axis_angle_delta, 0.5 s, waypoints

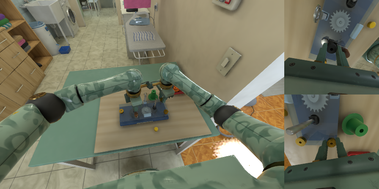R 484 -203 86, 0 0 -100, 98 22 0, 24. L 446 -31 104, 0 0 -100, -99 -15 0, 26. Base. Head -10 51. Camera 129 -13 603, 62 -11 -78, -18 -98 0

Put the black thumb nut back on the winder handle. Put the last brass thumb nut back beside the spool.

right position: 0.0 0.1 -0.2; rotation: 0.01 -0.01 -1.00 62.2; gripper: 0.0
left position: -0.1 -0.1 -0.2; rotation: -0.01 0.02 -1.00 62.3; gripper: 0.0
base: 0.0 0.0 0.0
head: -0.1 0.0
